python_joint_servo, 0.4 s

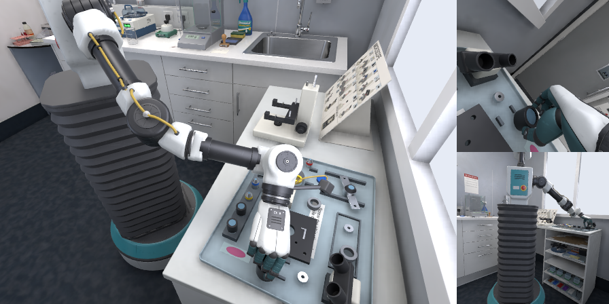R joints 11 55 51 8 -89 92, 215 -779 867, -24 -5 -97, -50 -85 17, 25, tips 15 19 124, 14 73 125, 6 43 70, -10 40 62, -21 39 56. Torso joints 373. Base. Camera 53 -960 1382, 31 70 -65, 91 -42 -3
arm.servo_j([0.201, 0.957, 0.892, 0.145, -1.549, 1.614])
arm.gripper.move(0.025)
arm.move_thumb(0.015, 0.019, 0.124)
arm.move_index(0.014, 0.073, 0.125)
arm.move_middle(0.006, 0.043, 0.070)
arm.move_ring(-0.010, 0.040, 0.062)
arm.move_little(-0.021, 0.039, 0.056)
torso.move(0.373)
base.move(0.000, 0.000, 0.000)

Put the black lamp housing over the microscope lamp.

arm.servo_j([-0.031, 1.092, 1.298, 0.338, -1.714, 1.713])
arm.gripper.move(0.010)
arm.move_thumb(0.016, 0.038, 0.120)
arm.move_index(0.017, 0.054, 0.120)
arm.move_middle(0.006, 0.043, 0.066)
arm.move_ring(-0.010, 0.041, 0.058)
arm.move_little(-0.021, 0.039, 0.054)
